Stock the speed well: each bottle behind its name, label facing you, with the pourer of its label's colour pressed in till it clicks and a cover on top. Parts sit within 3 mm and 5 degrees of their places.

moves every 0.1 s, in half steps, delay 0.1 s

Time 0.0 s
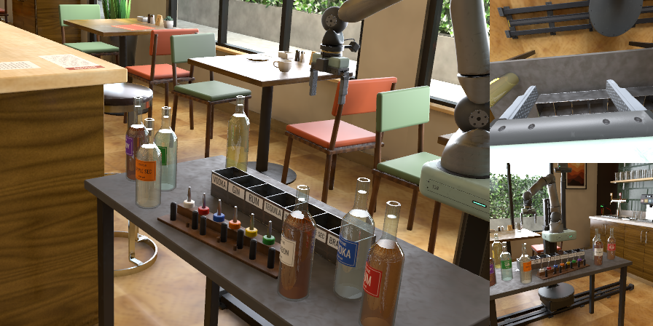C518 R571601726500600500563500422110e646503693

hold
R500494500
R500480500e500482500
R500464500e500464500
R500454500e502456500
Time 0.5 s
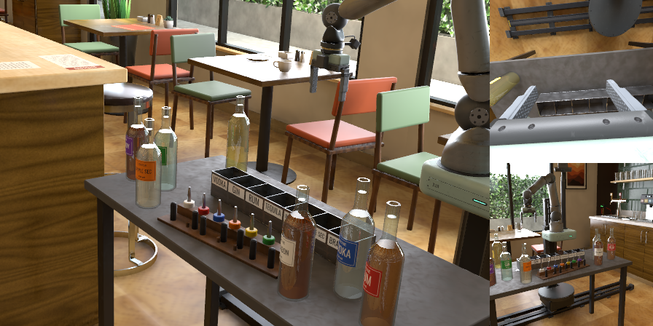C518 R571596726500600500563500422110e646499693

R500454500e502458500
R500456500e500460500
R500468500e498462500
R500484500e494472501
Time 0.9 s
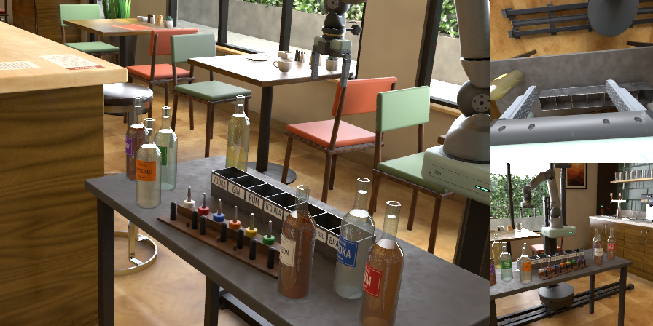C518 R571587726500600500563500422110e646490693

hold
hold
hold
hold
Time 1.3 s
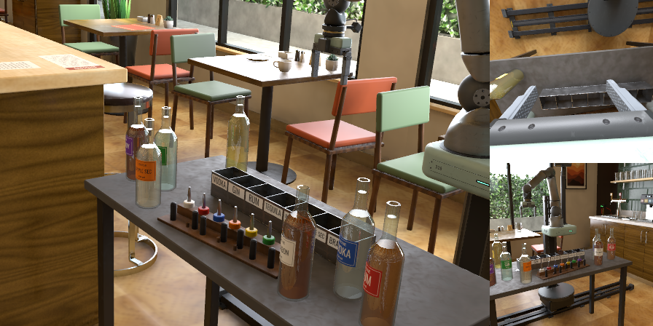C518 R571587726500600500563500422110e646489693

R500500484500496500460
R502502464500492500460
R503506437500488500460
R505508415500482500484
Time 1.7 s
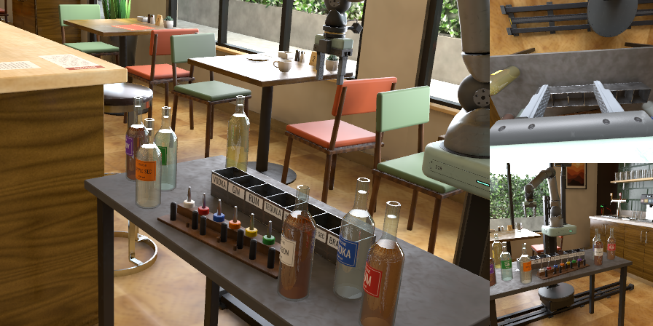C518 R572587721500600500566500425070e647489692

R505510399500478500500
R507510395500478500500
R507510393500478500500
R505510393500478500500
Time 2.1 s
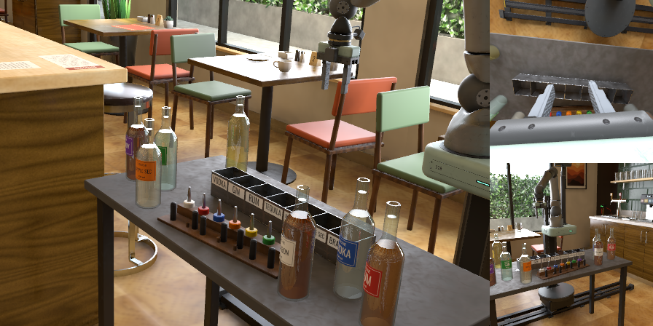C518 R573589698500600500577500437053e651487688

R505510393498478500500
R505510393498478500500
R507510393500478500500
R507510393500478498500
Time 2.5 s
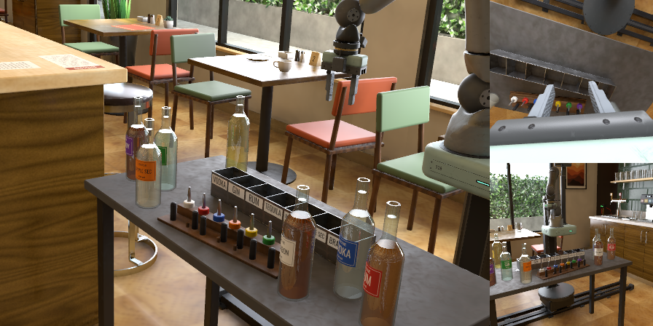C518 R574592674500600500587500451053e652487684

R505510393498476498500
R505510393498476500500
R507510393500478500500
R507510393500478500500
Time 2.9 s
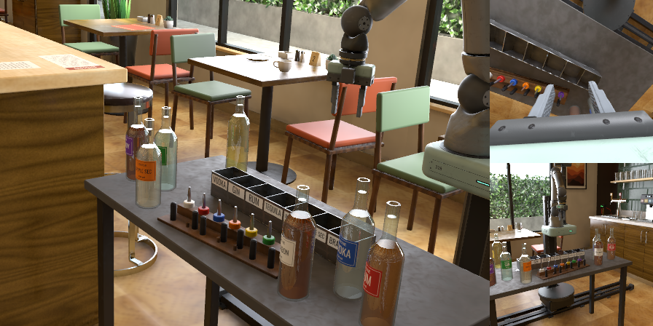C518 R575594650500600500595500468053e648488680

R505510393498478500500
R505510393498478500500
R505510393500478500500
R507512393500478500500
